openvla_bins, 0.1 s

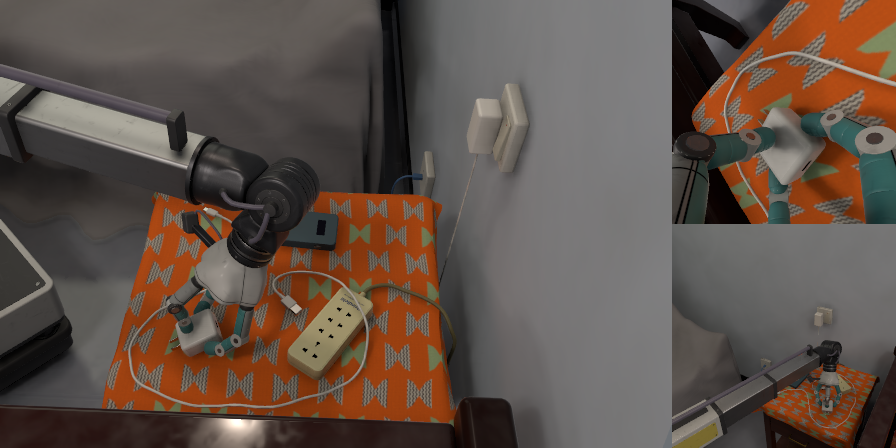R -182 137 926, -50 70 52, 80 13 59, 35, tips 0 -17 142, 27 9 145, -29 10 146. Camera 1382, 6 -67 -74

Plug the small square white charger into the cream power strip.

128 126 126 124 117 124 36 128 128 128 128 128 128 128 128 128
